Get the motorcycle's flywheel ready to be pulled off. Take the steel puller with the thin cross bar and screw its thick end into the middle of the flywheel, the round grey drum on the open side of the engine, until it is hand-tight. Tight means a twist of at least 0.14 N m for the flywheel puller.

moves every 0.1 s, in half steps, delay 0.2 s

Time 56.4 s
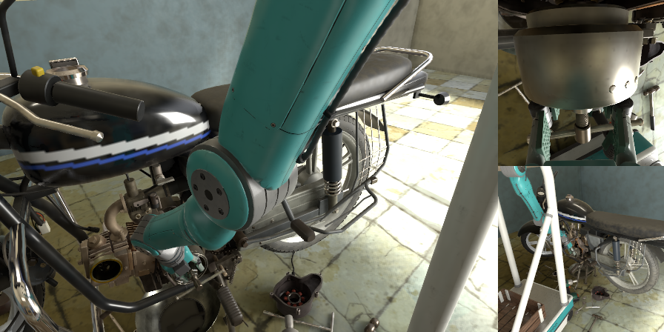C529 R448664395522589539580460545041

hold
hold
hold
R502498500500500500460
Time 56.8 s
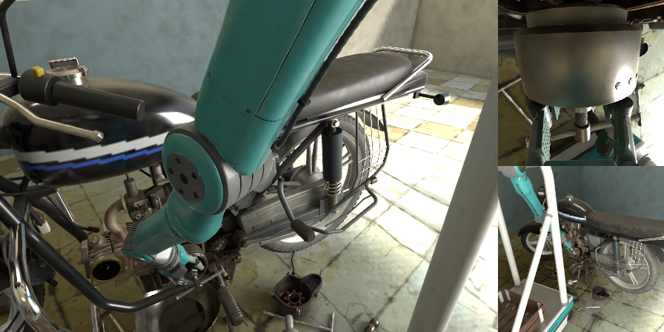C529 R448663395525588541578457545041

hold
hold
R502496498498500502500
R502498498495500508500
R504498500491500515500
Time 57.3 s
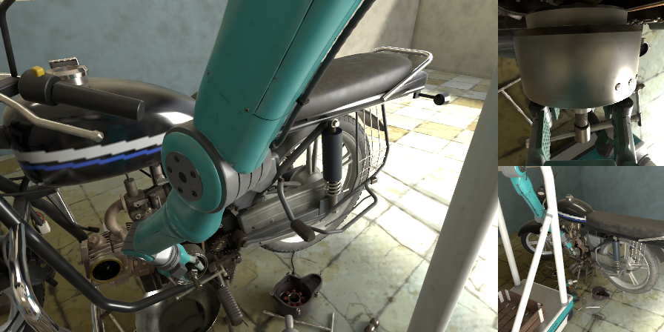C529 R448663395525588541578457545033

R504498500480500531500
R504498500471500550500
R506498500468500556500
R506498500468502556500
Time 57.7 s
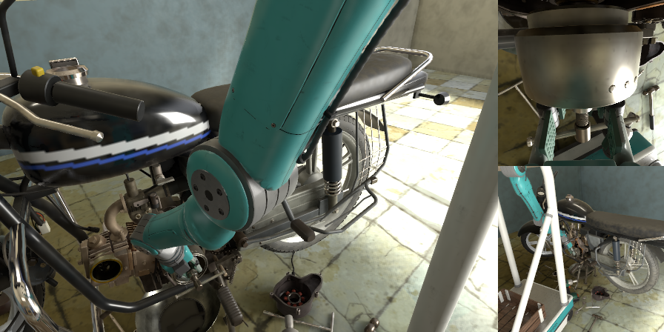C529 R448663395508595530584478549029

R504498498470502554500
R504498498470502554500
R504498498470502552500
R504498500475502544500
